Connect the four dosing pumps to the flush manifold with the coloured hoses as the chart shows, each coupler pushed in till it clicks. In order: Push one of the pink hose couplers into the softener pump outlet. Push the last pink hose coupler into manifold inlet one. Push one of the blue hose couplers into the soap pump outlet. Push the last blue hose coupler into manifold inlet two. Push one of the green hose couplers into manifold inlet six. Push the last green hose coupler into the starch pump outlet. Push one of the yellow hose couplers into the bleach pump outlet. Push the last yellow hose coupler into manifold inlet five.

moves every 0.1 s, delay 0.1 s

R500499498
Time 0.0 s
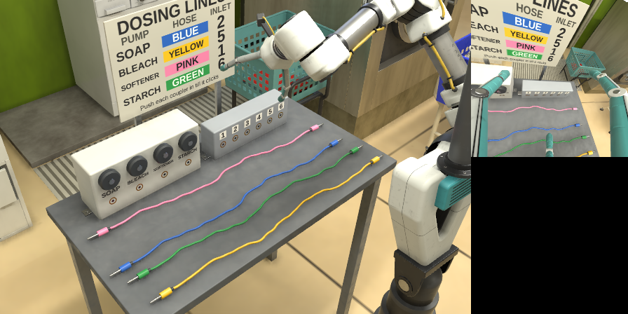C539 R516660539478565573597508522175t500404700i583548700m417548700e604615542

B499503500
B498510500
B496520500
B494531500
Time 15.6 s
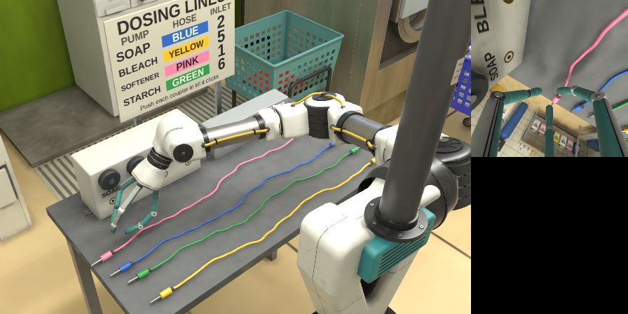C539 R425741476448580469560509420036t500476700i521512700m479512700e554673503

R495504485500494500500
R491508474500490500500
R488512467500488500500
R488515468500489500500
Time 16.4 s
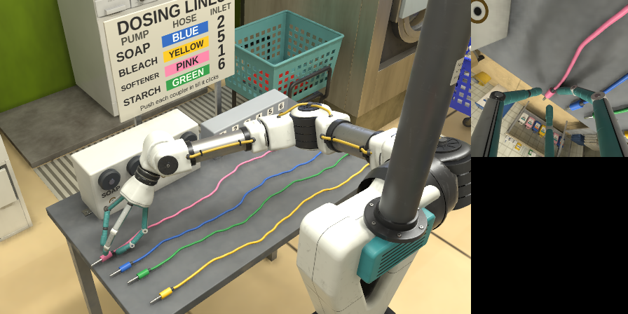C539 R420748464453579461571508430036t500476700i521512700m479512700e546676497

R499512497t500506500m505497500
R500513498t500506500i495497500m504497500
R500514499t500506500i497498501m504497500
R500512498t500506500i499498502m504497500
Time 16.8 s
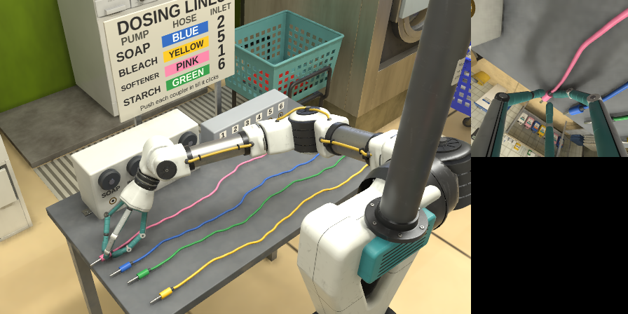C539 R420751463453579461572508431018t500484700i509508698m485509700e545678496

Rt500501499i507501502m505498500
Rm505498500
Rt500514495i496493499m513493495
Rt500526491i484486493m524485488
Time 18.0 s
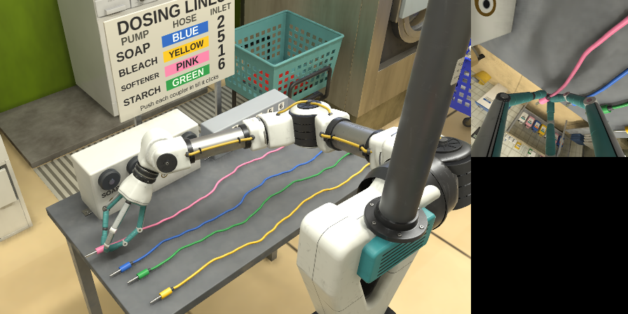C539 R420744463453579461571509431008t500486699i501507696m492508699e545675497

hold
hold
hold
R501493500501502500500
R503486501501505500500
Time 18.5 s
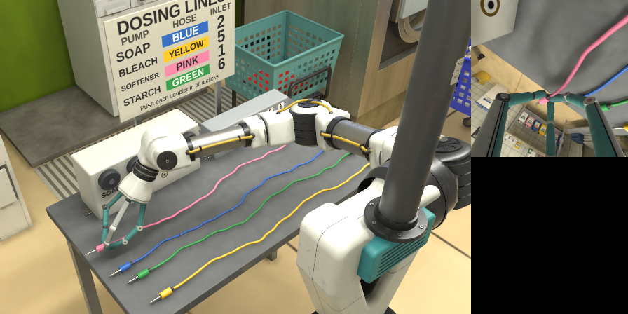C539 R420743463453579461572508431008t500486699i501507696m492508699e545674498

R508473504501511500500
R512462507500517500500
R516449511501522500500
R519441512501526500500e526474519
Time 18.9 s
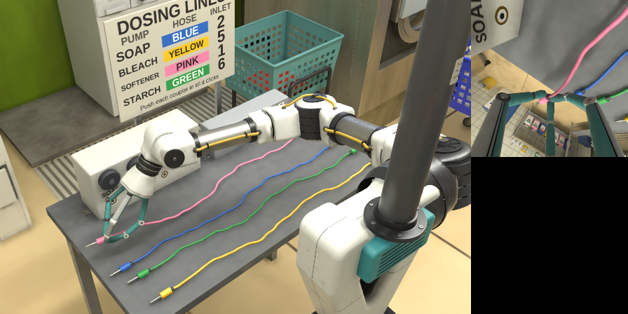C539 R422737465450580467564509424008t500486699i501507696m492508699e550671501

R521438515501528500500e527472518
R524441517500530500500
R529451523500530500500t500526490i481482489m526482486
R534463528500531500500t500529488i477480486m529480483
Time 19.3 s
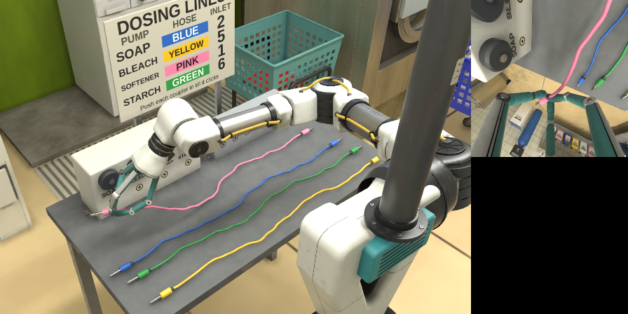C539 R428718471442580484539510409008t500486699i501507696m492508698e558663507

R541477535501531500500t500527489i479482488m527481485
R545488540501531499500t500529488i477481486m529480483
R546501542501530499500t500532487i474479484m532478481
R544511541501530499500
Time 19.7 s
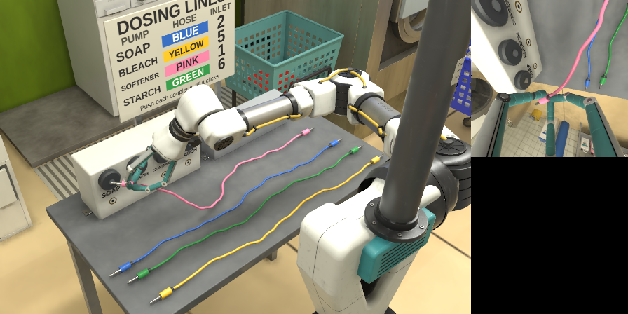C539 R440709484440580505506510401008t500487699i501507696m492508698e569661511

R540525536501530499500
R535537531501531499500t500528489i478480487m529480484
R530547527501531500500t500523491i484484491m522484488
R525554524501530500500
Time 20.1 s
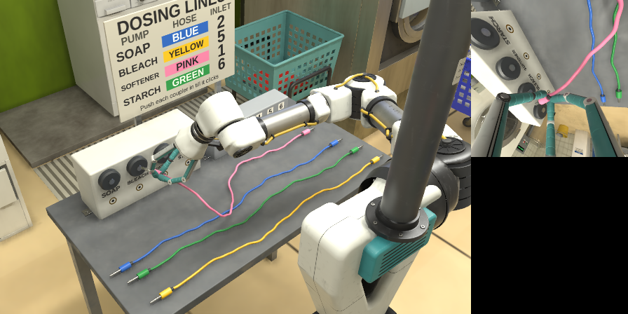C539 R454715498446581524473511404008t500487699i500507696m492508698e578666511

R520554523501527500500t500523492
R513550522502523499500e497528491
R506541521502517499500e495520492
R499531518501512500500
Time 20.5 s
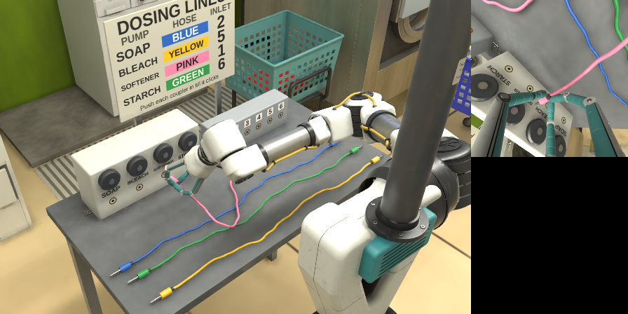C539 R461733507456581540446511417008t500487699i501507696m492508698e579677508

R496520514
R495511510
R496505505
hold
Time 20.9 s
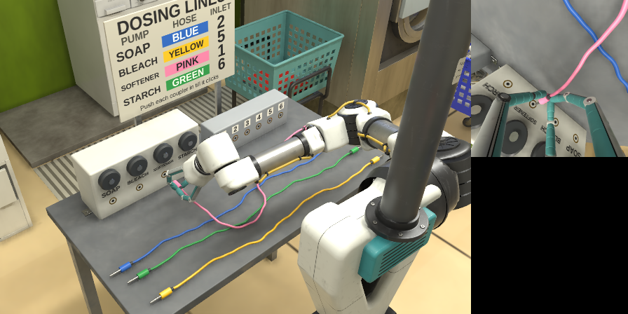C539 R461741513461580545437512423008t500487699i501507696m492508698e577680507

hold
hold
hold
R499499501500500499500
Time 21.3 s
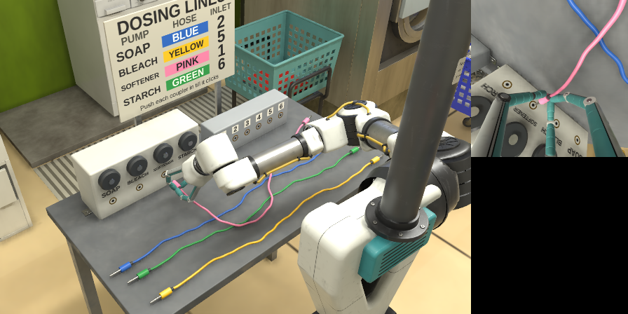C539 R460742514461580545437512423008t500487699i501507696m492508698e576681507

R497499503
R494498507499500499500
R492498509498500499500
R490498510
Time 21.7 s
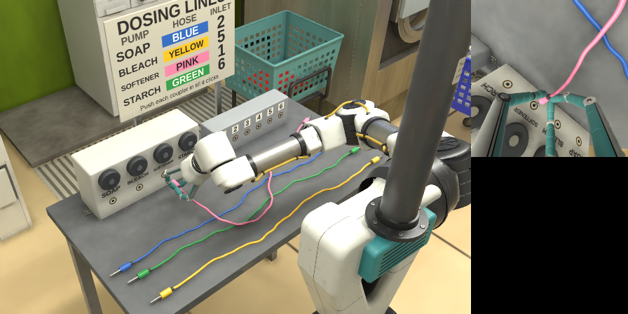C539 R460742515461581544437512423008t500487699i501507696m492508698e576680507

R490498511
R489499511
R488498513
R487499514
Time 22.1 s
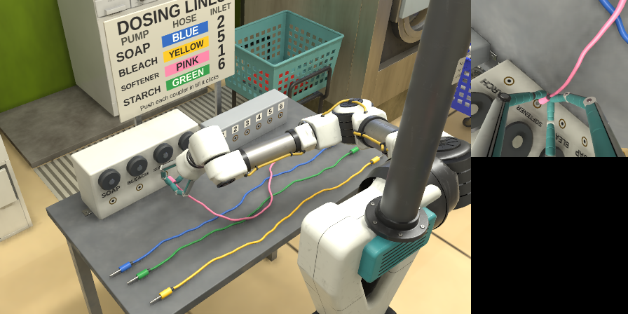C539 R456742519462582543437511423008t500487699i501507696m492508698e573679507

R486498515t500524491i482483490m524483488
R487498514t500527489i479481487m527481485
R488498514t500530487i475479485m529479483
R490499511t500531486i473478483m531478481
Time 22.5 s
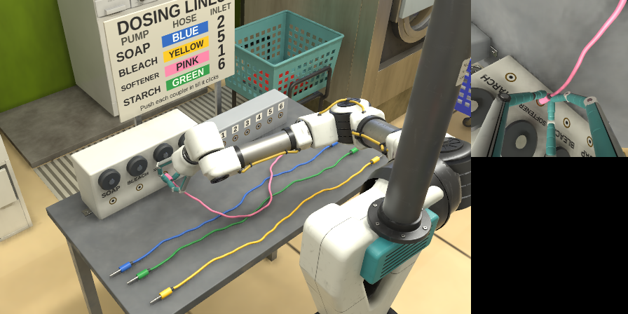C539 R453742522462582543437511423008t500487699i502508696m493508698e571679506

Rt500531487
R496499503m530477482
R499499500
R501499497
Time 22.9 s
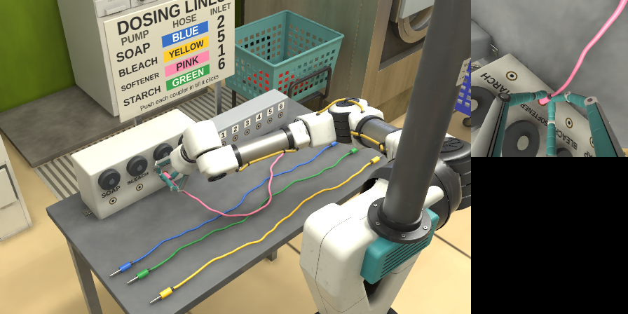C539 R453742523462582543437511423008t500488698i502508696m494509698e570678506

R503499495
hold
R502499495
Rt500528489i477479486m528479484
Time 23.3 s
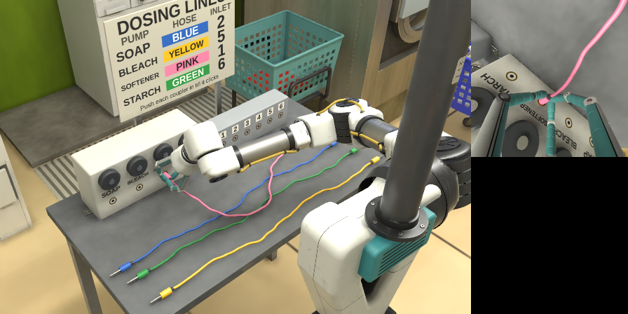C539 R453742523462582543437511423008t500488698i501508696m493509698e571679506

Rt500530487i474478483m531477481
hold
Rt500531487
Rt500527489i478481486m528480484
Rt500513495i493490495m513489493
Rt500497500i511501502m495499500
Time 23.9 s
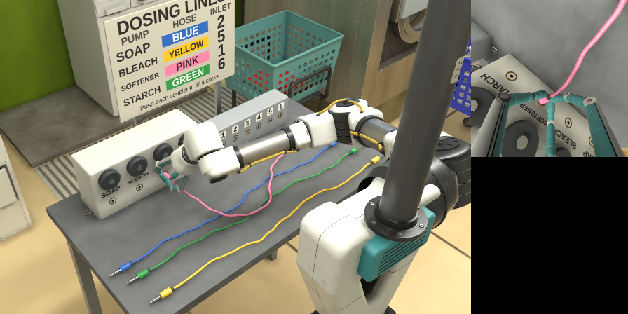C539 R453742523462582543437511423008t500487699i501507696m493508698e571679506

Rt500491501i518504503m489503501
Rt500491501i521505504m488503501
Ri515504502m490503501
Rt500498500i504501501m497501501
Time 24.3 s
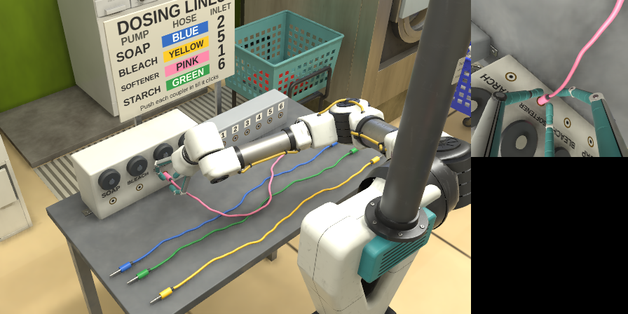C539 R454742522462582543437511423031t500478700i519511699m482510699e571679506

Rt500501500i498499500m501500500
hold
hold
R500497498
R501494497
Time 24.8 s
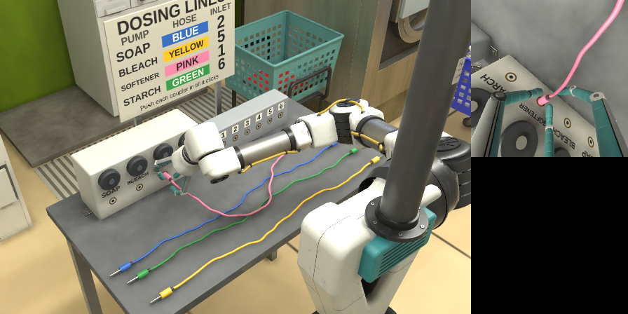C539 R454742522462582543437511423031t500478700i519511700m481511699e571679506

R504488495
R508481493e505490505
R514473495500503500500t500497500i502501500m498501500e509486507
R522467501500506500500i502501500
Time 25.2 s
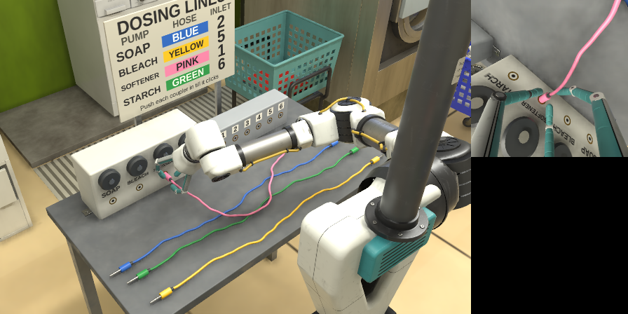C539 R455739521462582543437511423031t500478700i519511700m481511699e572678507

R532463512501511500500t500498500i502500499
R541464525501516500500i501500500
R548466535501521500500
R554468542501524500500
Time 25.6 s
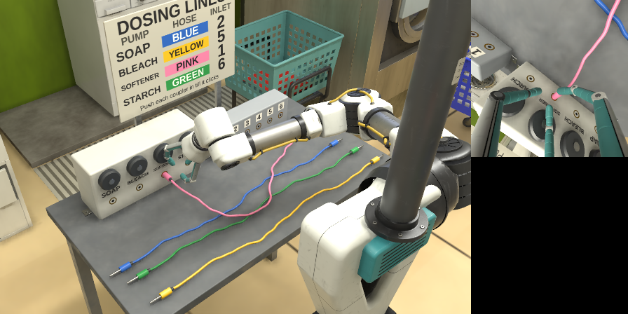C539 R464729525466581547430512430036t500475700i521512699m479512699e578673510

R558473546501525500500e532487506
R559479551501526500500e532487505
R559485554501526500500e531488504
R559491555501526500500
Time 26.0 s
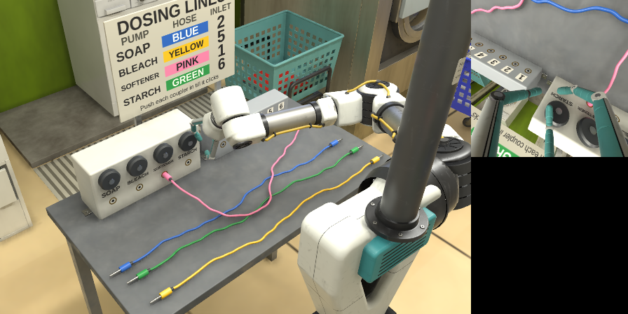C539 R482720540479581555414511451036t500475700i522512700m479512699e588669512

R560495555501526500500
R560498555501526500500
R561498555501526500500
R561499555501526500500
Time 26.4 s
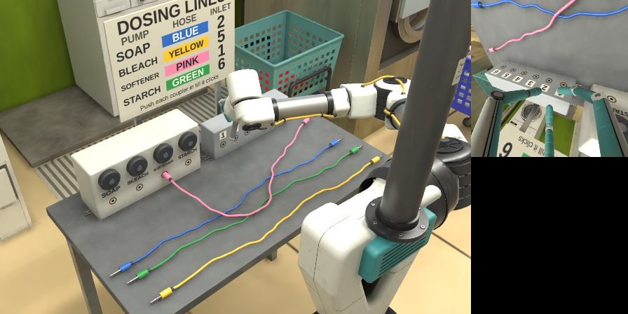C539 R502718559495580559403511477036t500475700i522512700m479512699e597667512

R561499555502526501500e518495499
R560503555502526501500e514496499
R559509554502526501500e510498499
R557517552501526500500
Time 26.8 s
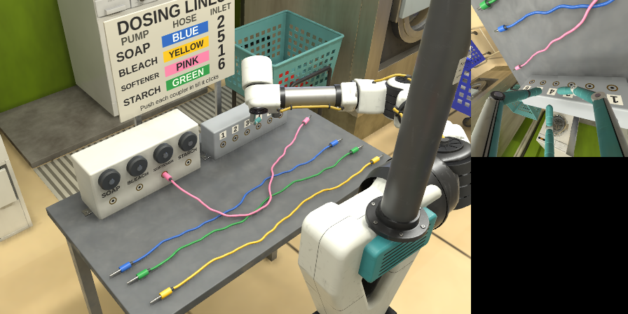C539 R523718577512580559401511506036t500475700i522512700m479512699e603666512

R554528549501526500500
R551537547501525500500
R547542543502524500500
R542541538502522500500
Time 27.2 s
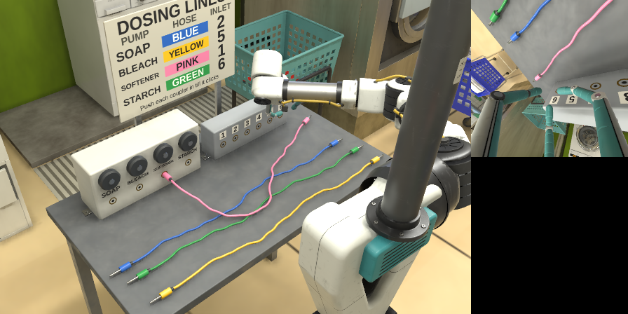C539 R542726594528580553407510534036t500475700i522512700m479512699e602668511

R534534530502518500500
R525525522502513500500
R516515513501508500500
R508508506
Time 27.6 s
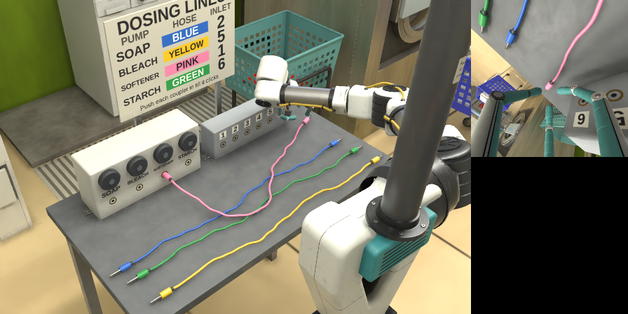C539 R554739605539579547416510554036t500475700i522512700m479512699e596672511

hold
hold
hold
R500498498
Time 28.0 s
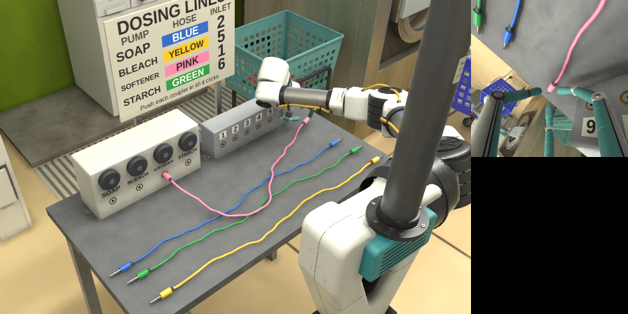C539 R557741607541579546418509557036t500475700i522512700m479512699e594673510

hold
hold
hold
R500497498
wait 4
R501502500
R503507501501499501500
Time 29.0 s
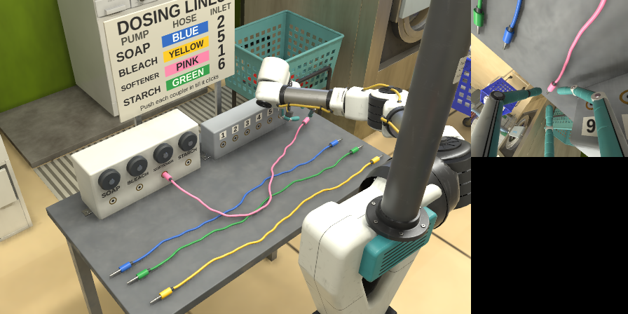C539 R557741607541579546418509557036t500475700i522512700m479512699e594673511

R504514503501498501500
R506519505500497501500e500505499
R506518505
R505515504500498500500t500503500i497499500m502499500
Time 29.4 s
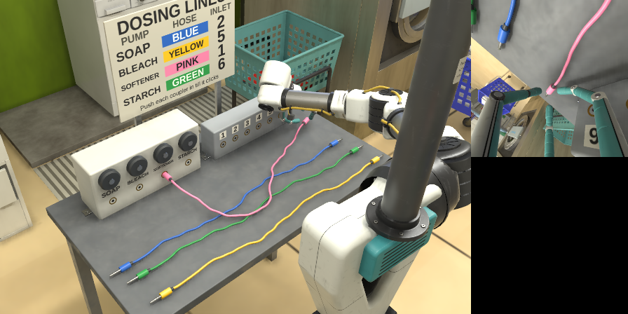C539 R558745608539579547417509555036t500475700i522512700m479512699e595674510

R502513502t500506500i495498500m504498500
R501512500i495498500m504498500
R500512499t500506500i495497500m504498500
R500513498t500506500i497497501m504498500
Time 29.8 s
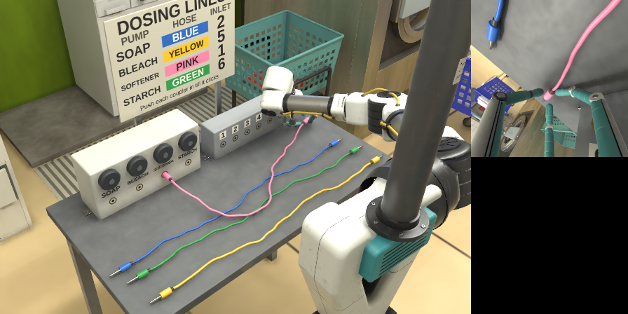C539 R559750610538579547416508554026t500481700i515510699m482510699e594676510

R501511498t500506500i499498501m504498500
R502509499t500501500i505501502m504498500
R502507499500500500500m504498500
Rm504498500
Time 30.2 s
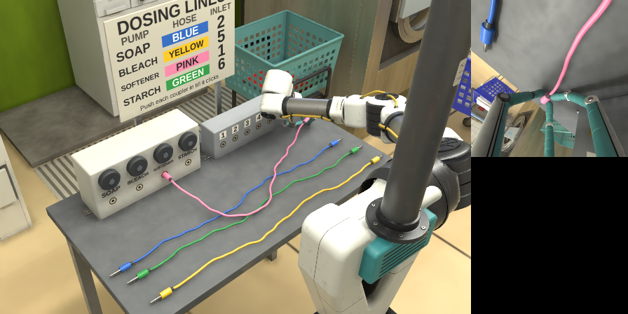C539 R558752609538579548416508554013t500484700i504507696m487508699e593677509

Rt500509497i502497501m506496497
R503504499t500520492i489490495m519488491
R505497496t500530487i477482487m531481483
R506487493t500532486i474480484m533479481
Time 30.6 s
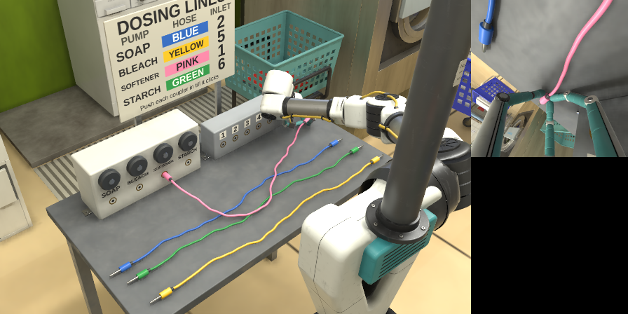C539 R558752610538579548416508554009t500485699i502506695m491507698e593677509

R509475489i475479485
R510466487t500523492i483484491m523483488
R508471488t500521492i485485492m521484489
hold
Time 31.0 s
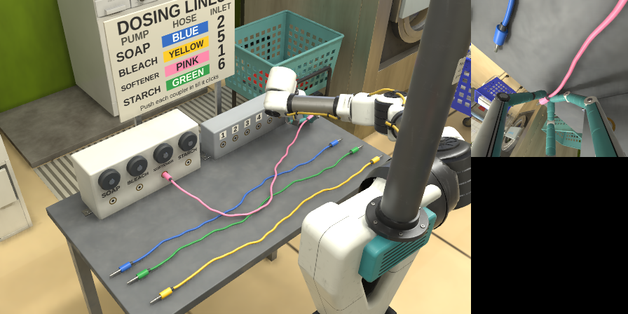C539 R561747608538579548416508554008t500487698i501507695m493508698e600675510

hold
hold
hold
hold
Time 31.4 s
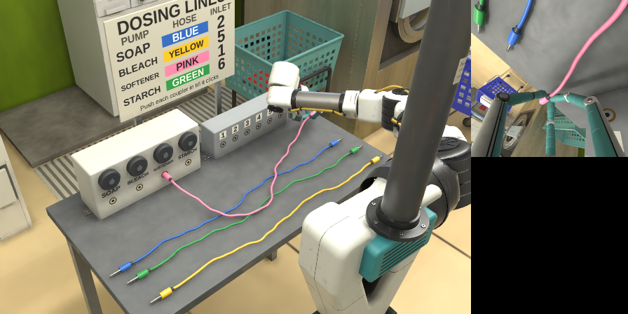C539 R562743606538579548416508554008t500486698i502507696m493508698e602674510

R498492497500498500500
R496485494500496500500
R493471490500492500500e517486501
R491458486500488500500
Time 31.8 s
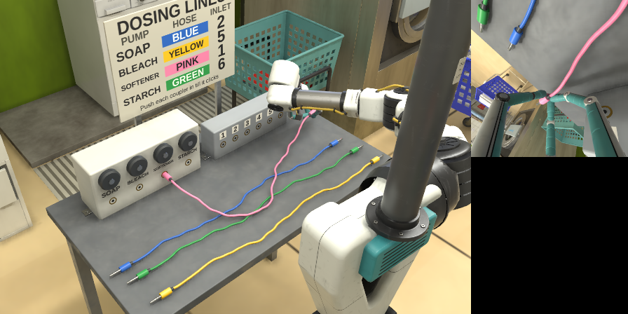C539 R561741605537579549415508552008t500486698i502507696m493508698e603673510

R488443482499483499500
R486434478499480499500t500523492i483484491m523483488
R484427476499478499500t500522492i484485492m521484489
R483426475499478499500t500524491i481483490m524482487
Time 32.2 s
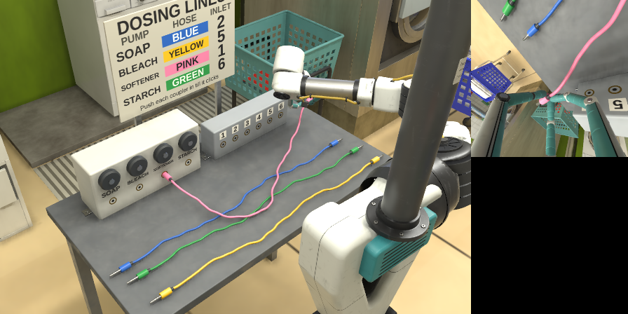C539 R557724600528579554407509535008t500486699i501507696m493508698e612666510

R480431472499477499500t500527489i478481487m528480484
R475440468499477499500t500530487i475480484m531479482e520477497
R469454461499477499500e516482497
R463467455500477499500t500527489i478481487m528481484e511487498
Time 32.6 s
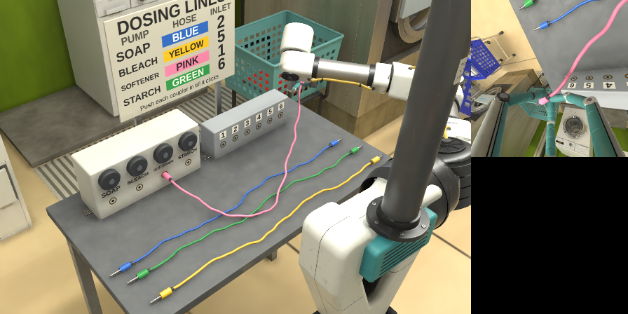C539 R549703592514579559401510510008t500487698i501507696m493508698e620659509

R457481448499477499500t500525490i480482488m526482486
R453491443499477499500t500523491i483484490m523483488
R451500443499477500500t500526490i480482488m526481486
R453509444499477500500t500529488i476480485m530479483
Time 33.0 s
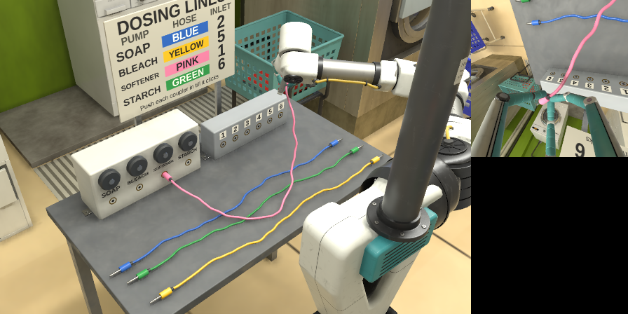C539 R535697576499580560402511484008t500487698i501507696m493508698e622655509

R458522450499477500500t500521492i485485491m521484489
R463534455499477499500
R468548461499477499500e506517495
R472558466499477499500e510520493
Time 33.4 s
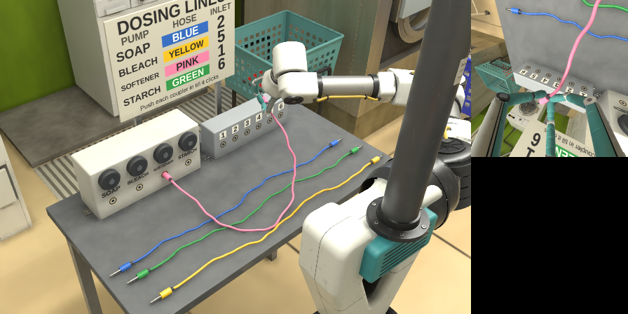C539 R520704560485580558409511460008t500486698i501507696m493508698e621659509

R475565469499477500500e510521492
R476566471499477500500
R477562477499479500500
R477555483500482500500
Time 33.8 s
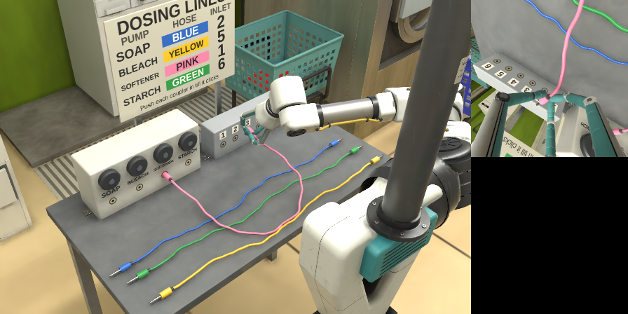C539 R511725551472581552422512439008t500486698i501507696m493508698e622665507

R479544492500487500500
R481532499500491500500
R486521504
R490511505
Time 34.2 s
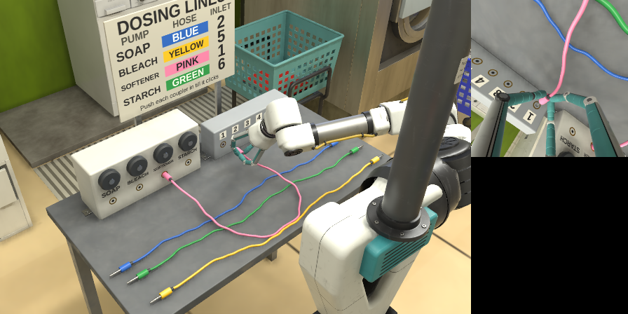C539 R504739548465581547432512428008t500486698i501507696m493508698e620672506

hold
R498501501
hold
hold
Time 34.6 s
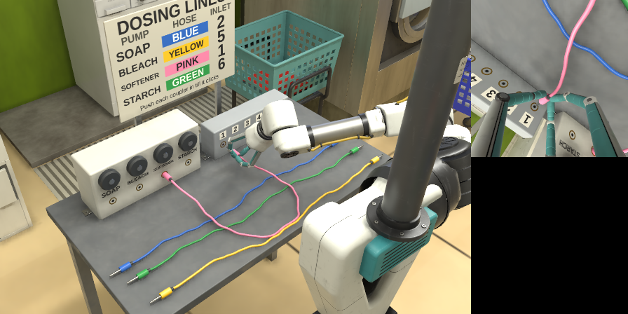C539 R502742550464581546432512427008t500486698i501507696m493508698e618673506

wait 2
R498498501
R496498503
R493498506
R491499508499500500500
R490499509
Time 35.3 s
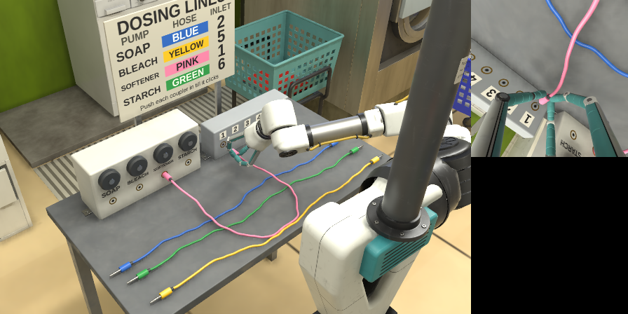C539 R501742551464581546432512427008t500486698i501507696m493508698e617673507

R490499510
R490498512
R488498513
R487498514
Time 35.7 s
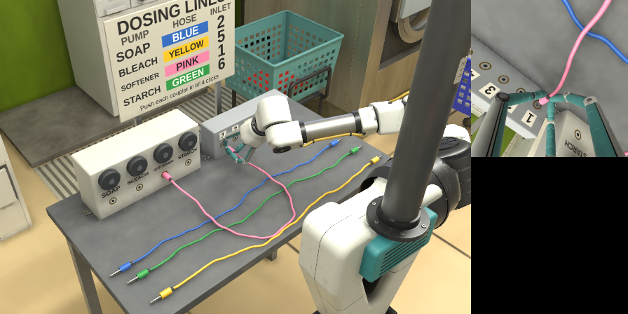C539 R498742554464582545433511427008t500486698i501507696m493508698e614674508

R486498515t500523491i483484490m522483488
R487499514t500526490i479482488m526481486
R487498513t500528489i474480486m528479484
Rt500530488i473479484m529478482
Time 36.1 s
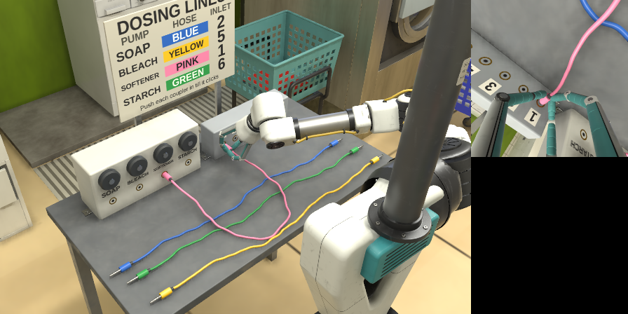C539 R496742558465582545432511427008t500487698i503507696m495509697e610674508

hold
R496499502
R498499499e504496501
R501499497e507496500
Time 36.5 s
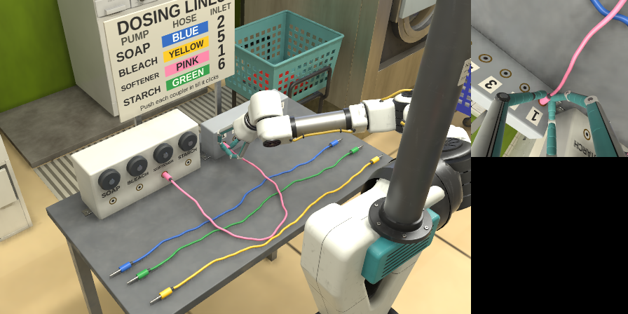C539 R494742559465582545432511427007t500487698i503507696m496509697e608674509

R502499495501499500500
R502499495
R502499495
Rt500523492i482484491m521483489
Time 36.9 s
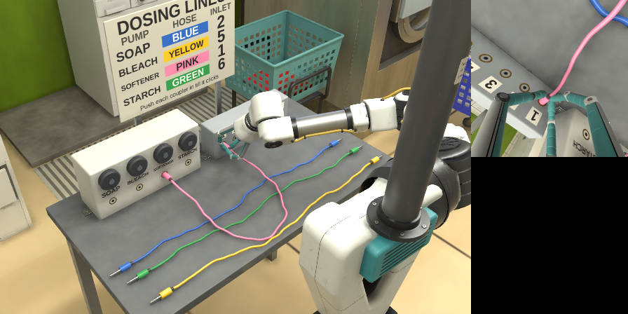C539 R495742559464582546433511427007t500487698i502506696m495508697e610673509

Rt500524491i481484489m523482487
Rt500527489i477482487m526480485
Rt500531487i474480484m530478482
Rt500527489i478482487m527480484
Rt500513495i493491495m512489493
Rt500498500i511501502m494499500
Rt500492501i517505504m488503502
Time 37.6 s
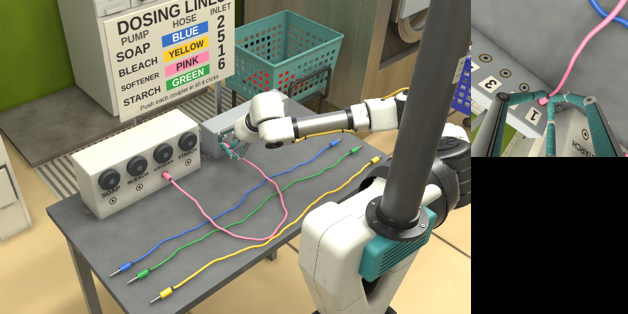C539 R495742558464581546433511427007t500486699i501506696m493508698e610673509

Rt500492501i520505504m486504502
Rt500493501m489504502
Rt500498500i503501500m497501500
Rt500501500i499500500m501500500
